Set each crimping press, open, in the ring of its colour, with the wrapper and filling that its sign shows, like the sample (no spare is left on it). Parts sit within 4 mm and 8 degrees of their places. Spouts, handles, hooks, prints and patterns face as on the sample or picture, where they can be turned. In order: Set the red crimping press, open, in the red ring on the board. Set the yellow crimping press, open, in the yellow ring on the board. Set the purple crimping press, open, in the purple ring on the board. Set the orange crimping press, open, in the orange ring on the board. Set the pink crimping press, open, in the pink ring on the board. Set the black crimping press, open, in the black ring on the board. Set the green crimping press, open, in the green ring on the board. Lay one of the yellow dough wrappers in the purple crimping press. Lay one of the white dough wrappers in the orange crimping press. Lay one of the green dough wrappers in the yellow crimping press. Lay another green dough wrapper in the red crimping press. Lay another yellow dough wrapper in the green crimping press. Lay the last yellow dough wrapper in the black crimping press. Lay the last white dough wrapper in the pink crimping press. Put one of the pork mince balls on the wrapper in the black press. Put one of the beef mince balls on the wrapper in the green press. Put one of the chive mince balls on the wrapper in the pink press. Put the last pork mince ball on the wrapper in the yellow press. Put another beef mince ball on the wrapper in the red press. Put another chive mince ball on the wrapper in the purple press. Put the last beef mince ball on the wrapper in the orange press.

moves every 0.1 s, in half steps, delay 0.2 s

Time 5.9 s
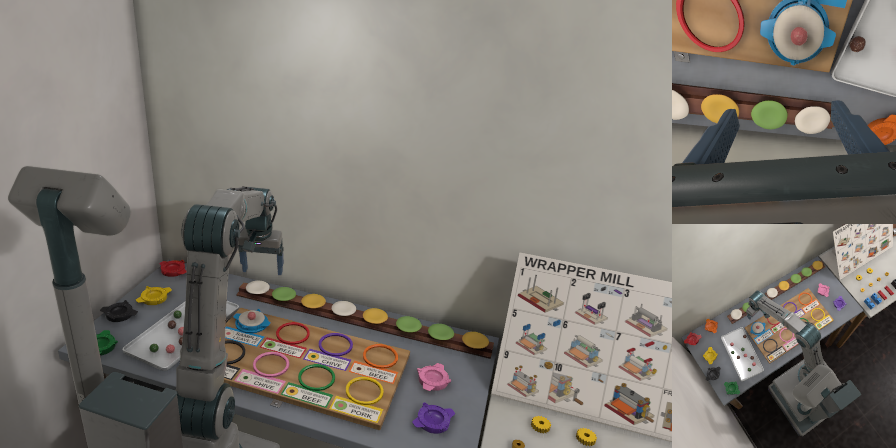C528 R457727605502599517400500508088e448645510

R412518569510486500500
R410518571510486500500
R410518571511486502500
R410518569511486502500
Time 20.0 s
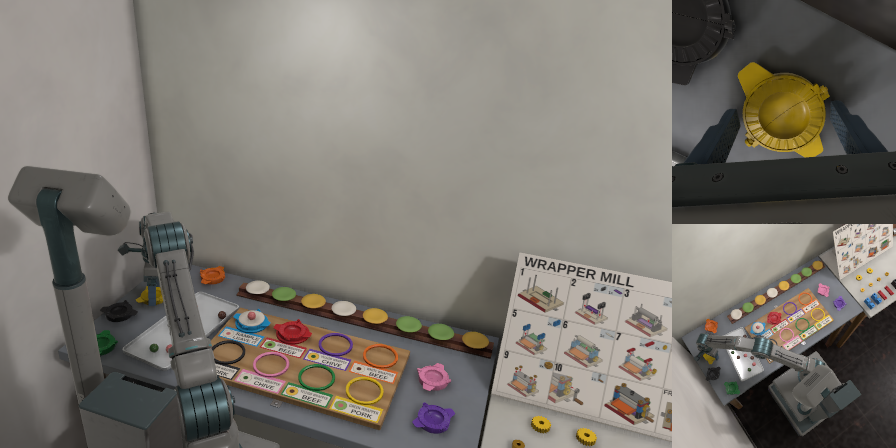C528 R372767625490599499482499598086e412678551

hold
R502500500500500500495
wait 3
R500482500
R504460497
R518436489500502500500
R537426478500504500500
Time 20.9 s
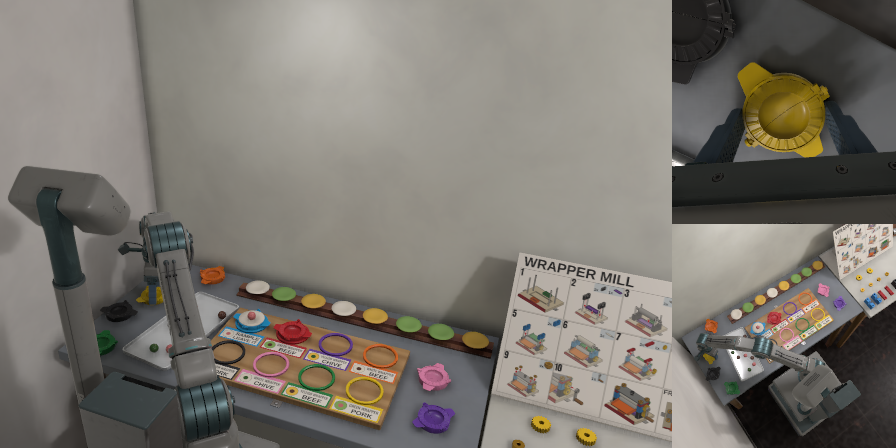C528 R372766626490599499482499598075e412678550

R561438462498506500500
R581462448498510500500
R592482444500514500500
R596494442500518500500
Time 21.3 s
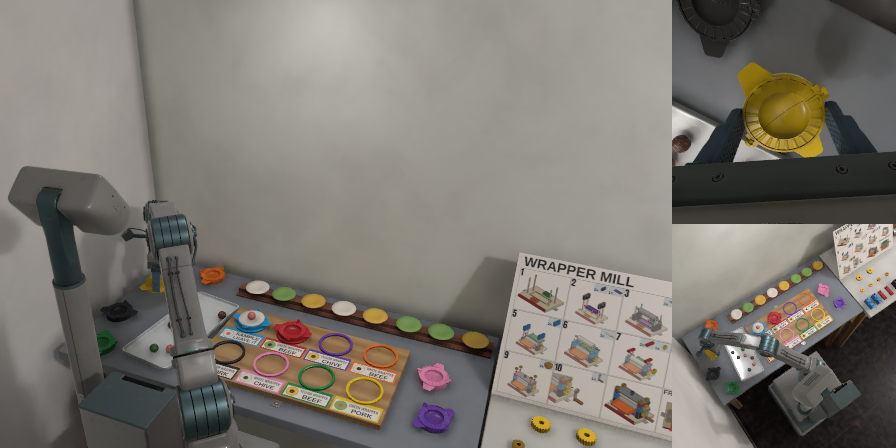C528 R380752621490599499484499599075e417668543

R594500442500520500500
R594500444498520498500
R596498444498520498500
R594500442500520500500
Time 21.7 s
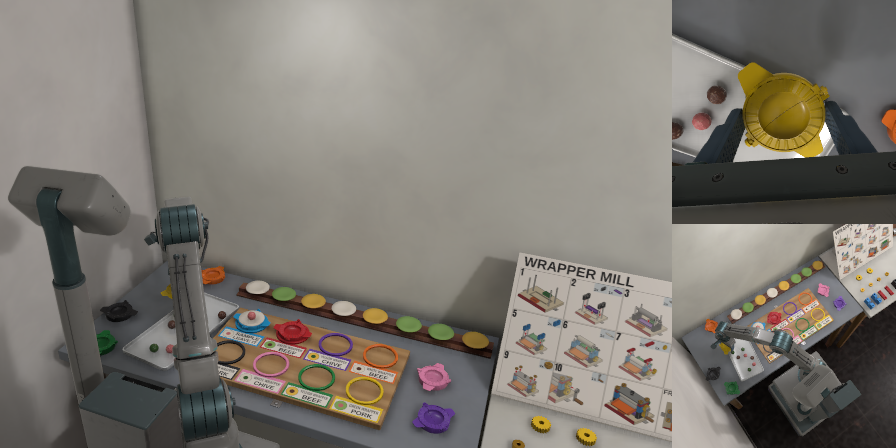C528 R400750609489599501497499600075e427656531

R596500442500520500500
R594500442500520498500
R594500444498522498500
R594498442498522498500
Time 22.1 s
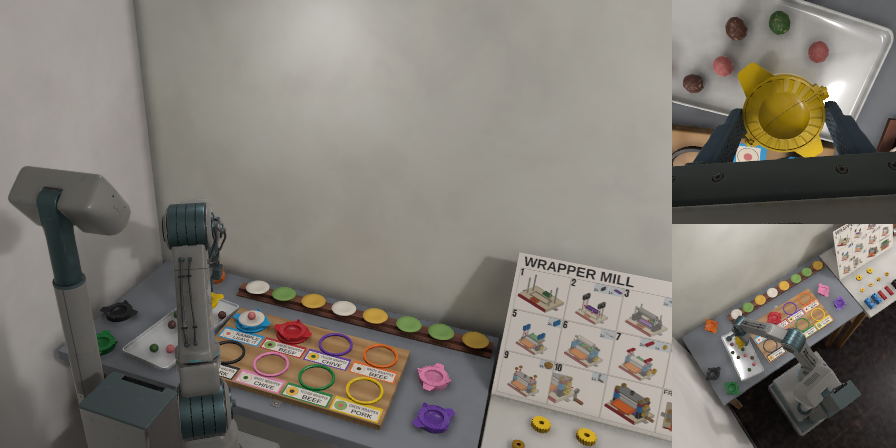C528 R420750597489599502512499599075e435649519

R596498442500520500500
R594500444500520500500
R594500444500520500500
R594500444500520498500
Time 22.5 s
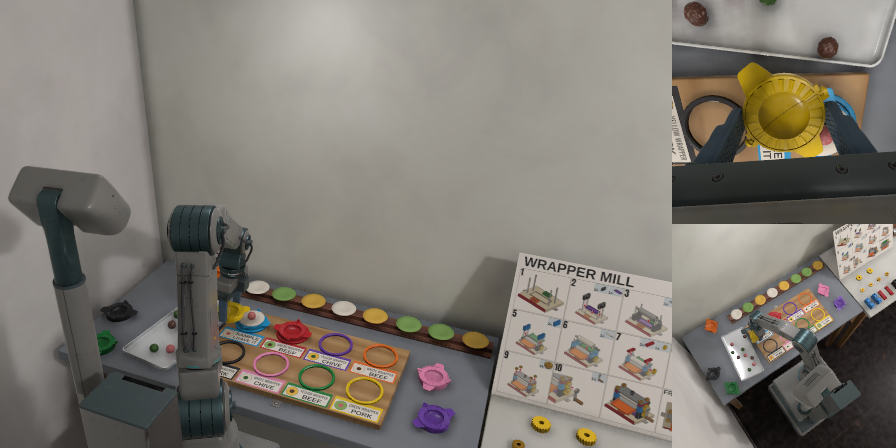C528 R441750585490599504528499596075e442645508

R594500442500520498500
R594500442498520498500
R594500444498522500500
R594500444500522500500
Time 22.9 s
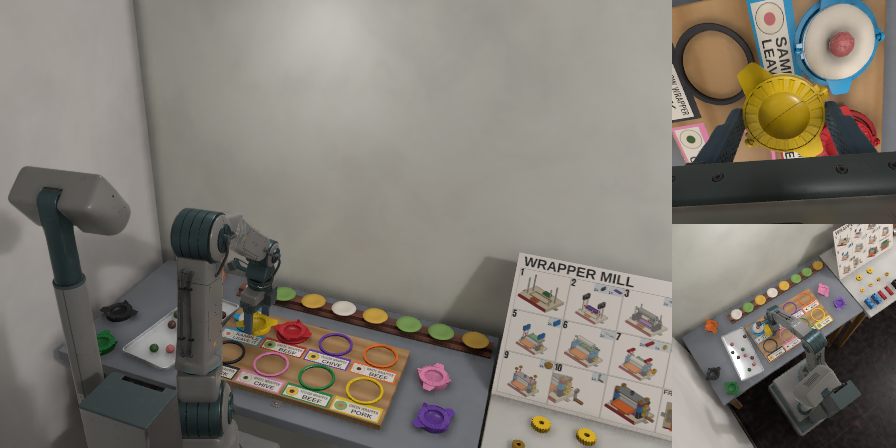C528 R461750573491599505542499591075e446643499

R594498444500520498500
R594500442500520498500
R594500444500520500500
R596500444500520500500
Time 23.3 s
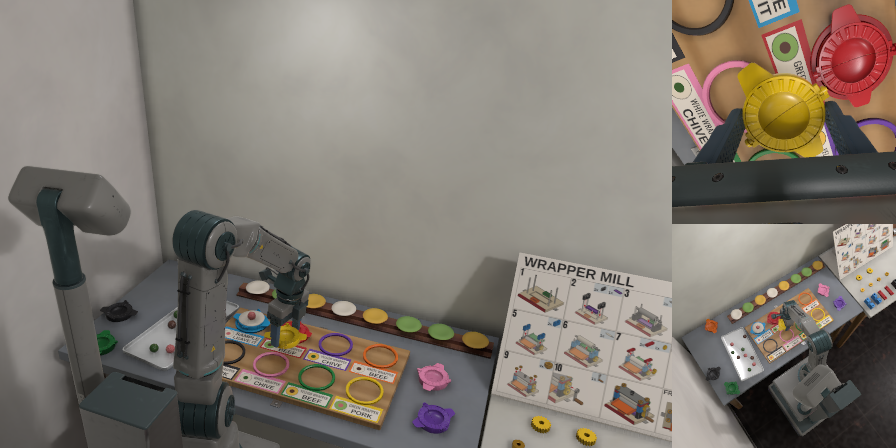C528 R482750561492599506556499583075e449642495

R596500444498522498500
R594500444498520498500
R594500444500518500500
R594502444500516500500
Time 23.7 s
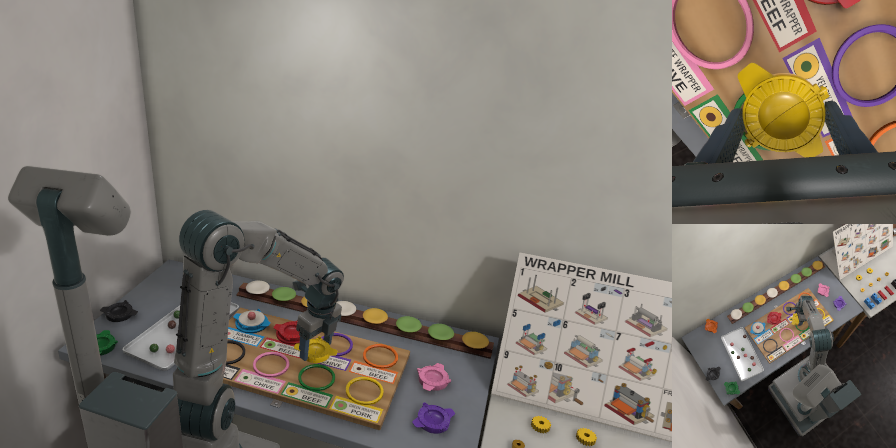C528 R500750550493599507566499575075e452642495

R590508445500512498500
R583516450500508498500
R559524464
R533528480
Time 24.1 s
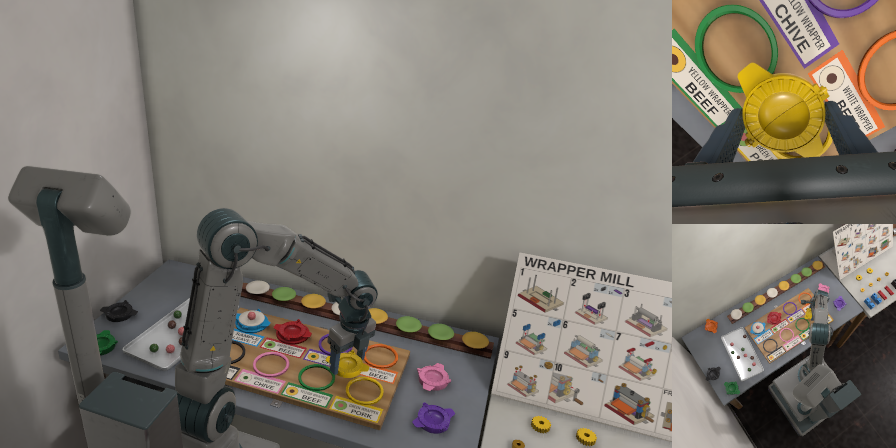C528 R520750538494599508575500566075e459644501

R513518492
R504506497
hold
hold
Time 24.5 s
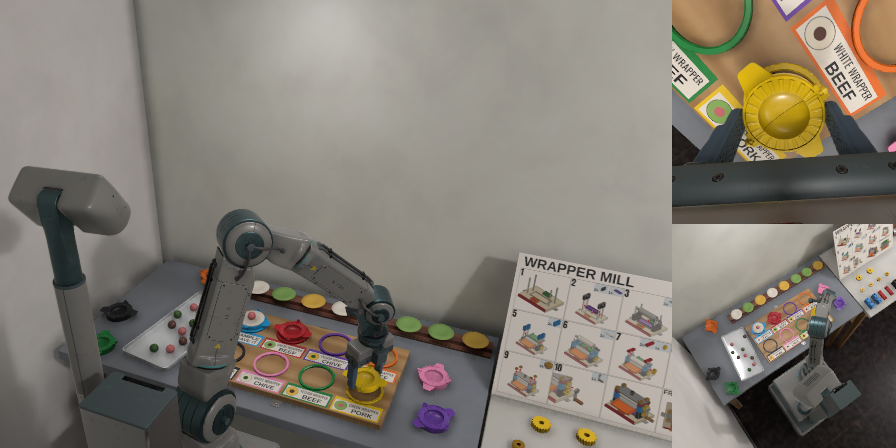C528 R531755531494600508577499564075e465647507

R500516500
R502530498
R502532498500502500500
R500522498
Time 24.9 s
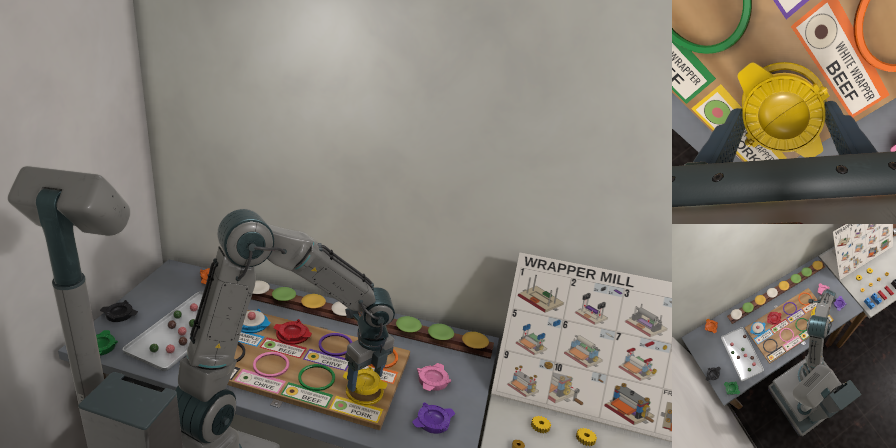C528 R531757531495600508577499564075e466647507

R500512500
R500504500
hold
hold
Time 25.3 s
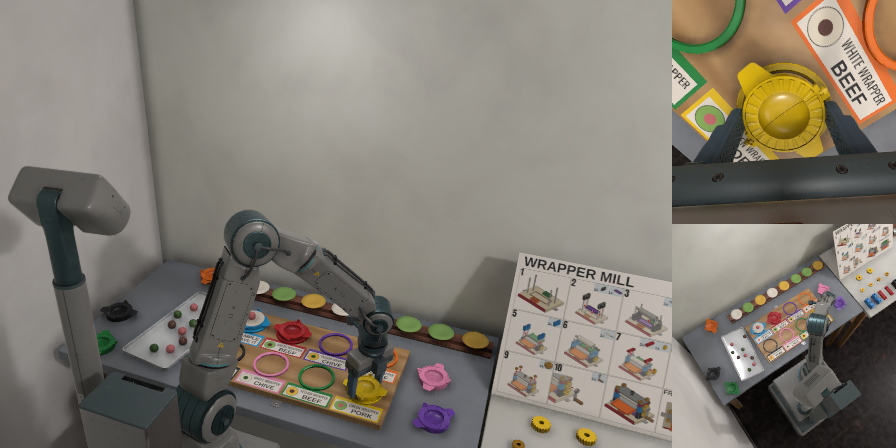C528 R532762531495600508577499563075e468648510

R500500500500500500513
hold
hold
hold
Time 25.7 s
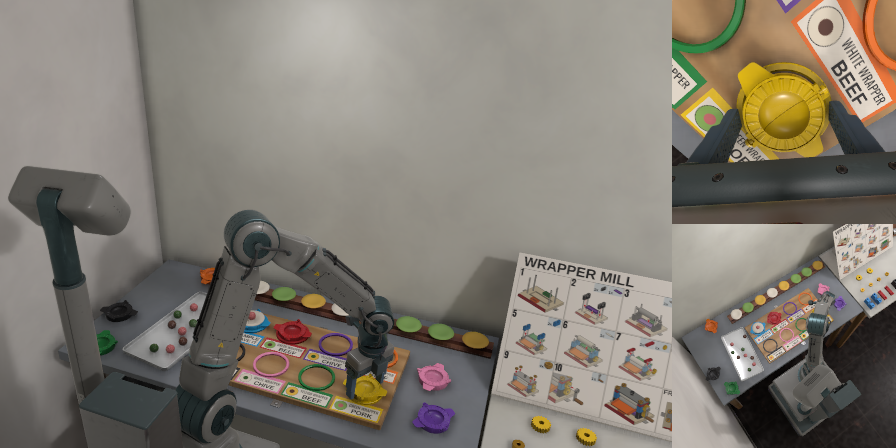C528 R532762531495600508577499563088e468648510

R500490500
R502472500
R515456493500494500500
R540448483498486498500
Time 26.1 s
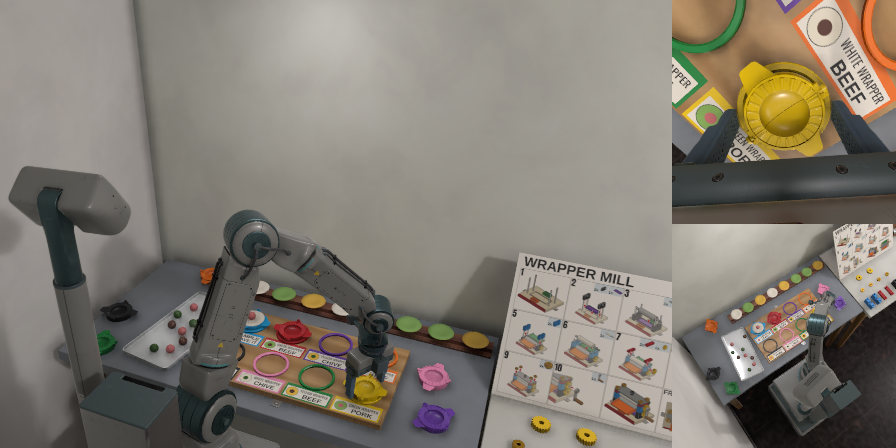C528 R532760531495600508577499563088e468648510

R563454474498476498500
R572472468495468497500
R574490468495464497500
R576498467497462496500
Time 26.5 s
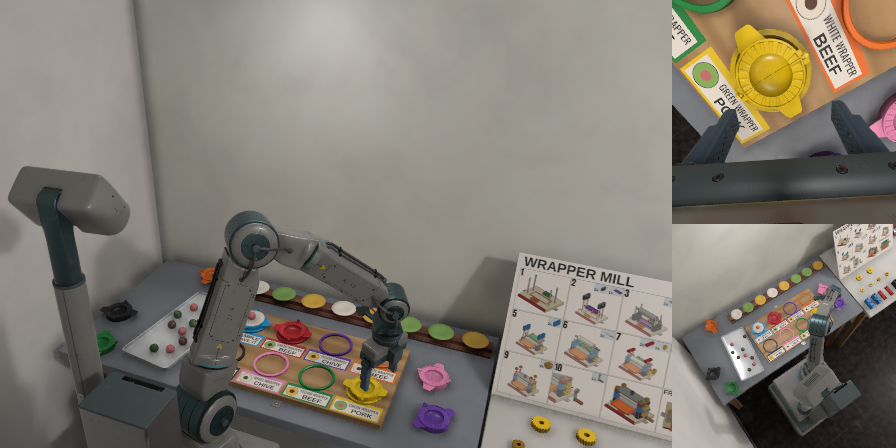C528 R541751527495600506568499573088e469648508

R576502467497462494500
R575504465497464494500
R574510468497464494500
R574520468499464494500
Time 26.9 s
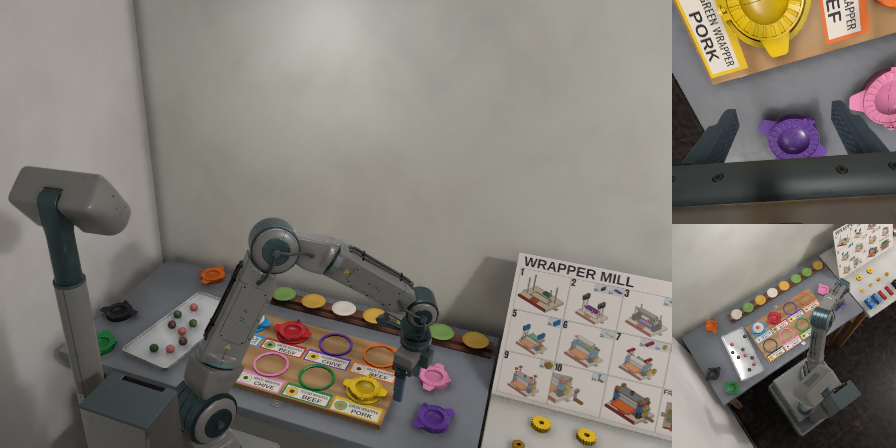C528 R557750520497600502546500589088e479652511

R561530476499470494500
R538536484499484496500
R515530493500494498500
R504514497
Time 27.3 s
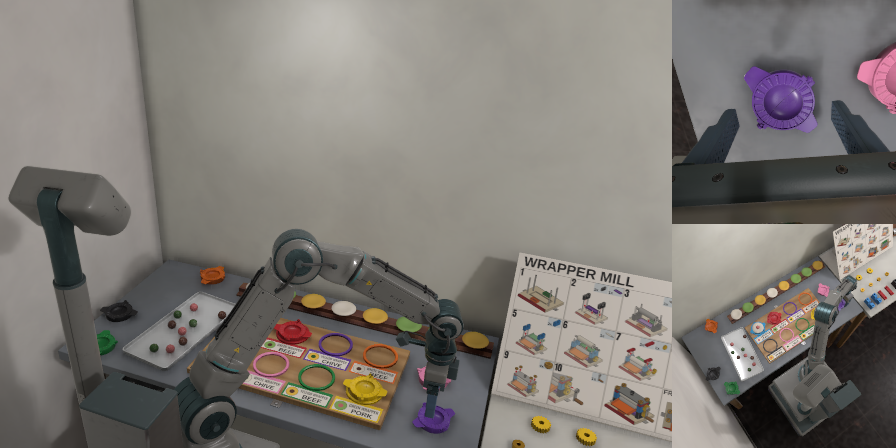C528 R572755514500600500524500597088e491658511

hold
R500500500
R500500500
R500506500
R500516500500502500500
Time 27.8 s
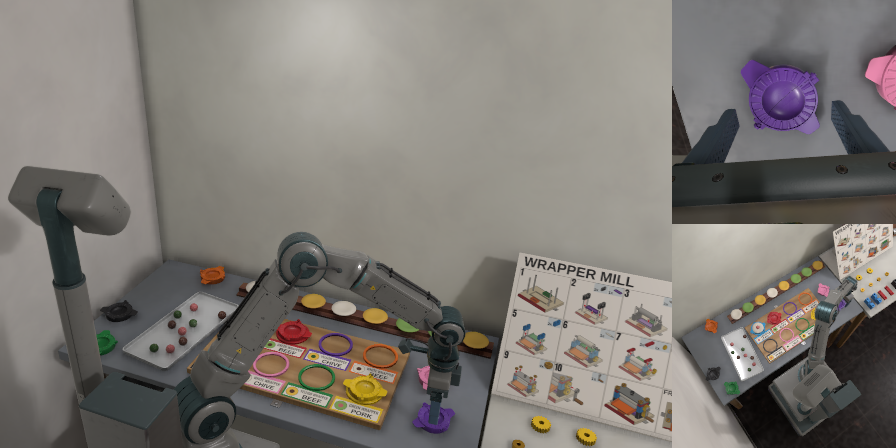C528 R573758513501600500522500597088e493660512

R502528498
R502534498500502500500
R500534500
R498526502
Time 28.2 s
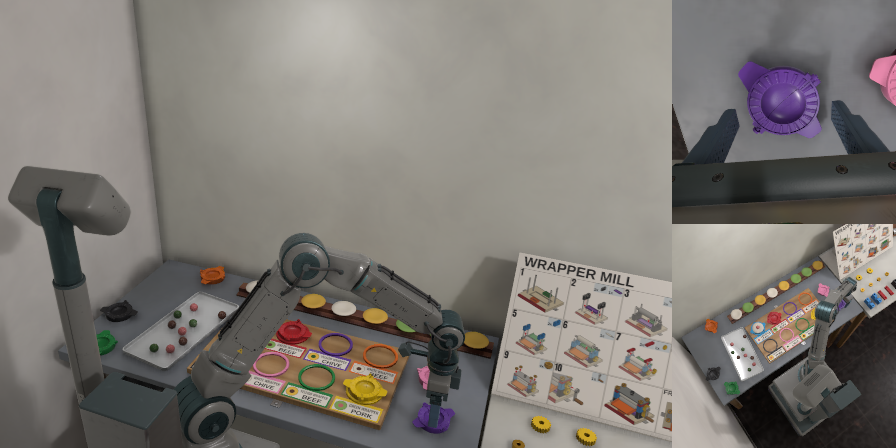C528 R573761513501600500523500597088e495661512

R500514500
hold
hold
R500500500500500500483
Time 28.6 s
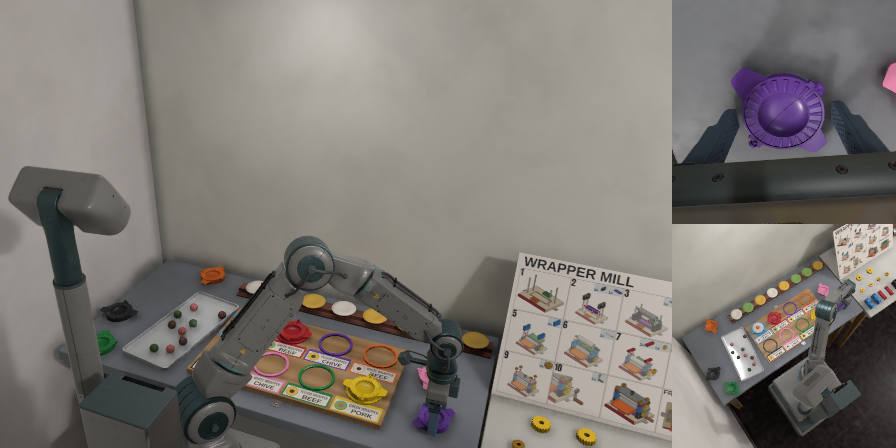C528 R573767513501600500524500597088e497663513

hold
hold
hold
R500500500500500500495
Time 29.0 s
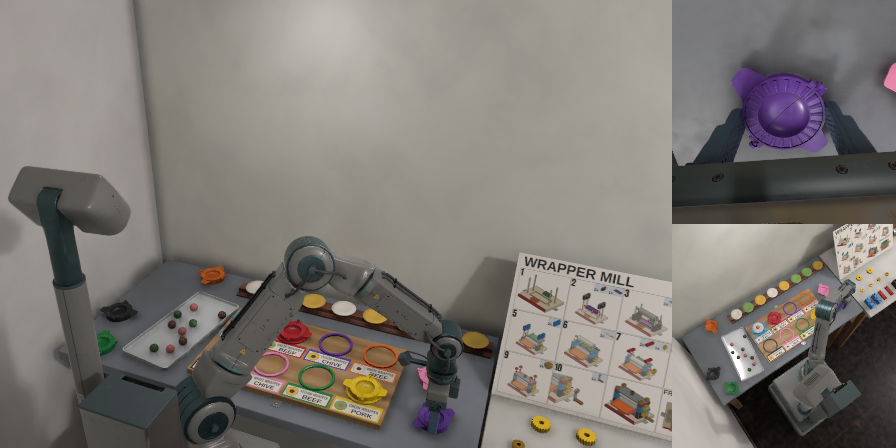C528 R573767513501600500524500597075e497663513

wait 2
R500484500
R498464502
R486438512500504500500
R472426529500508500500
R453438548500516500500
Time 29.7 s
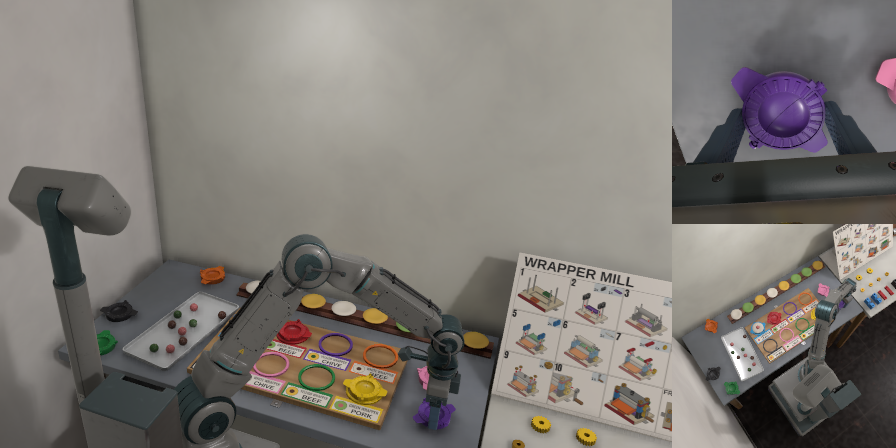C528 R573763513501600500524500597075e495662512

R438460565500524500500
R429480574500528500500
R425494575500530502500
R425500575500530502500
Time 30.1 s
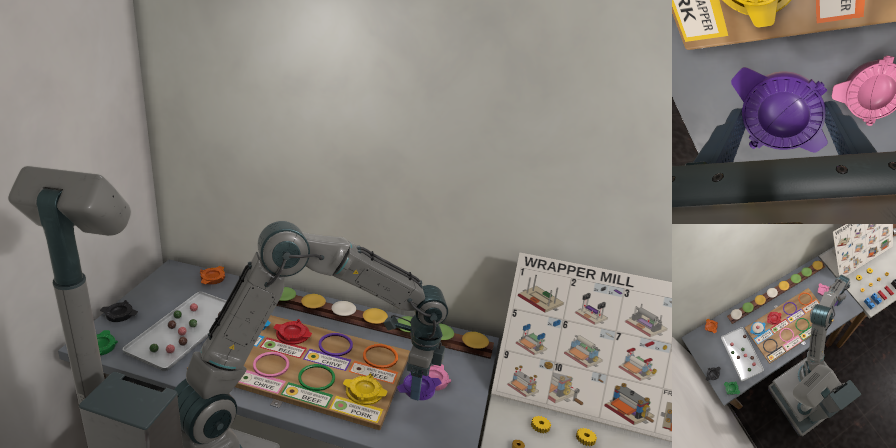C528 R562750525501600500537499593075e484655513

R427500577500530500500e447488521
R425500577500530500500e448490519
R425500577500532500500
R427500575500532500500
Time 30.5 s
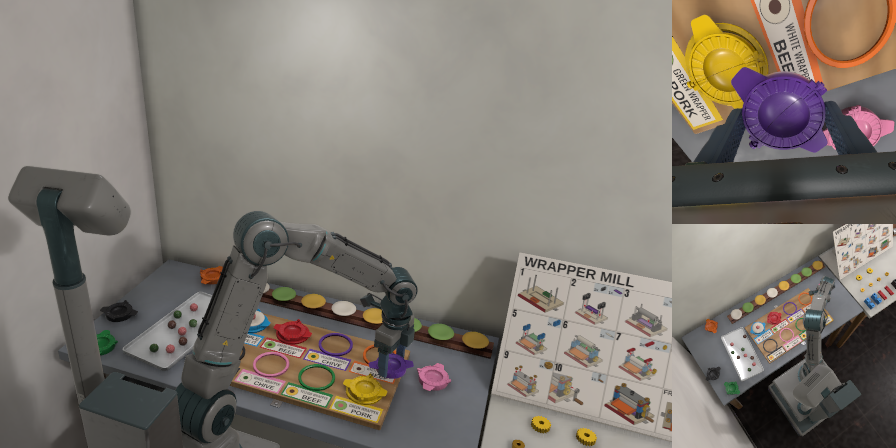C528 R545750541501600500557499582075e472652516

R425500577500530500500
R425500577500530500500
R427502575500530500500
R429508572500526500500
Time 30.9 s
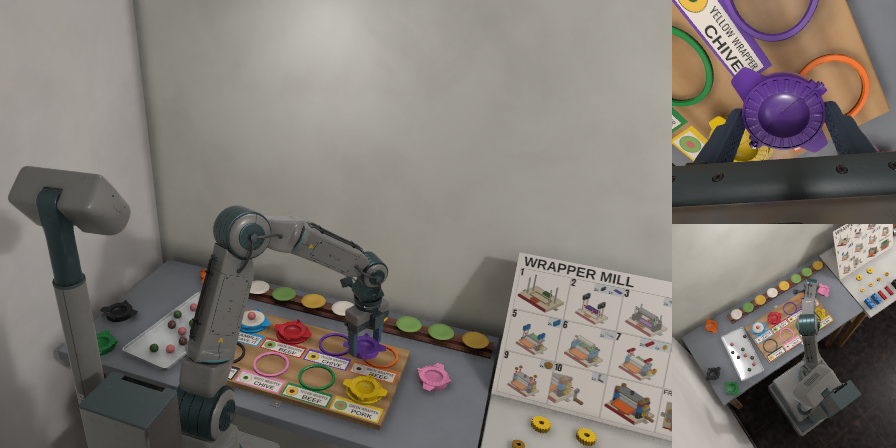C528 R529750557501600500574499567075e462650519

R434516565500520502500
R455524548
R476526526502504500500
R489518510
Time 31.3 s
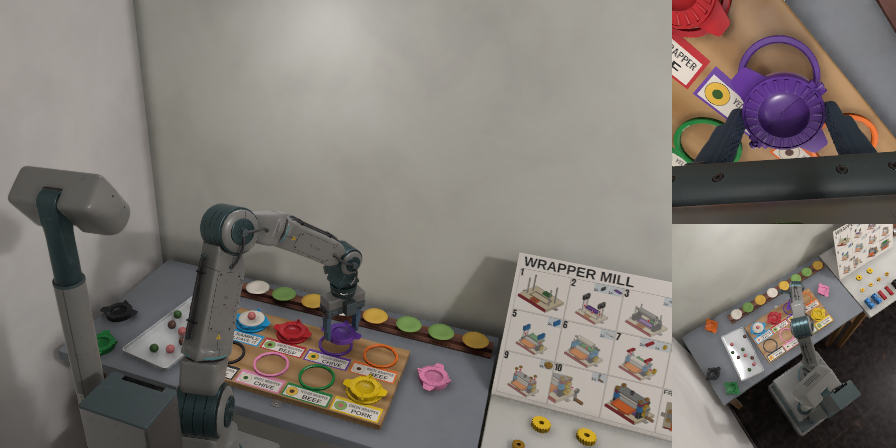C528 R514753572501600500585500553075e455651523

R496506503500500500500
hold
hold
R502514498
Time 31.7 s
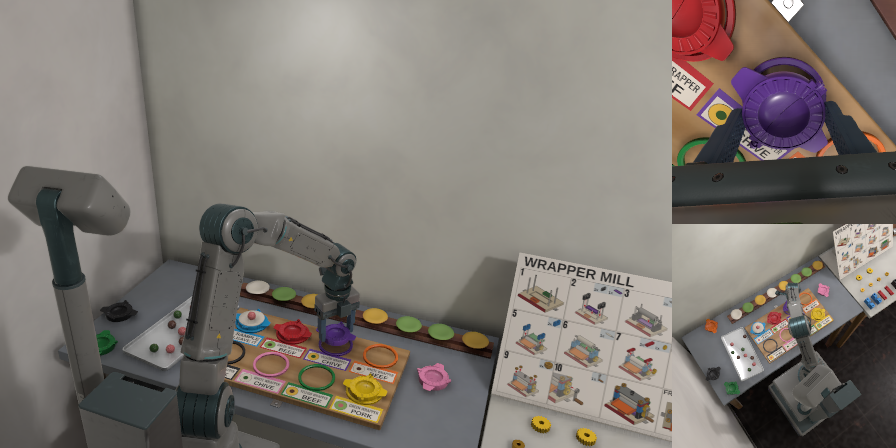C528 R512756574501600500585499552075e454652526

R500530498
R500532500
R500524500
R500512500
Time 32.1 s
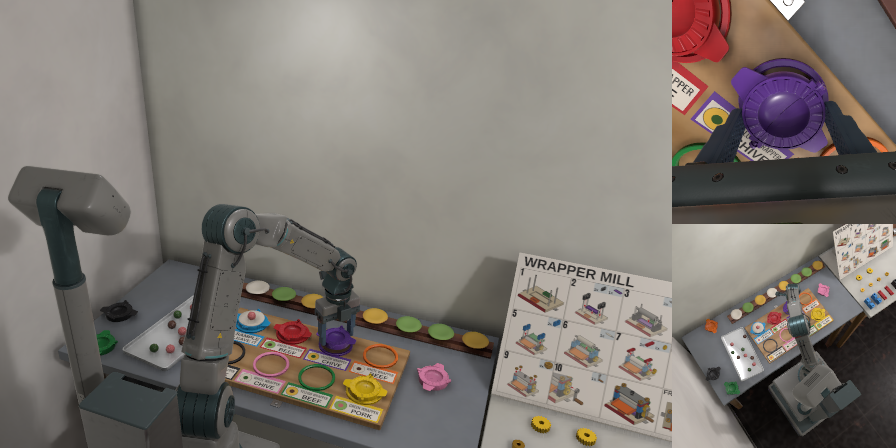C528 R512760574501600500585499553075e454653527

R500504500
hold
hold
R500500500500500500513
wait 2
